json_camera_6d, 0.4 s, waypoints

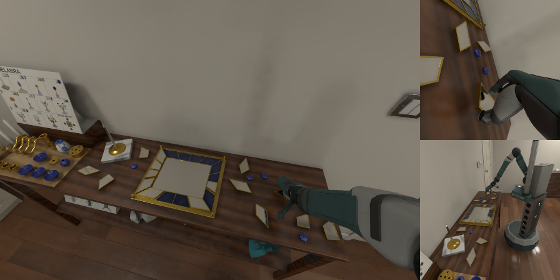R 318 223 708, 36 59 72, -22 -70 68, 27, tips 14 18 125, 15 74 125, 7 45 63. Base. Head 57 46. Camera 1514, 0 -70 -72
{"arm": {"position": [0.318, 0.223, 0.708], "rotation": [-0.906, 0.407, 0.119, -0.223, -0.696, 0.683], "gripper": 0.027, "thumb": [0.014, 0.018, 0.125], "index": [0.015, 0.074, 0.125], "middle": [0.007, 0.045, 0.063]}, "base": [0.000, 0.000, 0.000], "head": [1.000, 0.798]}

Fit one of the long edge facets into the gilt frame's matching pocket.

{"arm": {"position": [0.287, 0.223, 0.701], "rotation": [-0.994, -0.003, 0.112, 0.088, -0.645, 0.759], "gripper": 0.011, "thumb": [0.015, 0.029, 0.123], "index": [0.016, 0.062, 0.124], "middle": [0.007, 0.045, 0.063]}, "base": [0.000, 0.000, 0.000], "head": [0.999, 0.798]}
